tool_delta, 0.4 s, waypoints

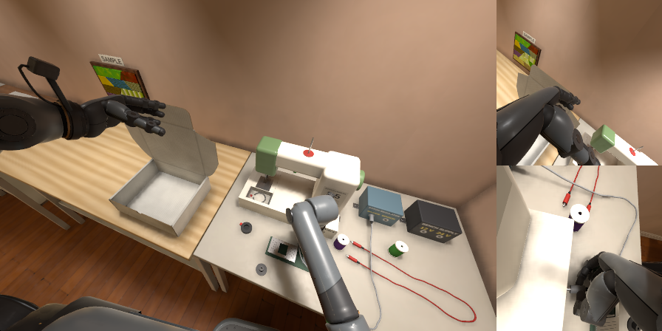R 190 694 316, -38 80 47, 45 60 -66, 0, tips 15 35 107, 25 56 109, 6 45 63, -14 43 56. L -200 246 375, 85 47 23, 33 -15 -93, 96, tips 17 13 122, 29 -106 123, 6 -107 125, -18 -107 121. Base. Camera 722, 0 73 69, 100 0 0

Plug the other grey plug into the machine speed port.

R501501500505499486500t502506497i499493496m500499501r500500500 L500499501500500500500 B500500500
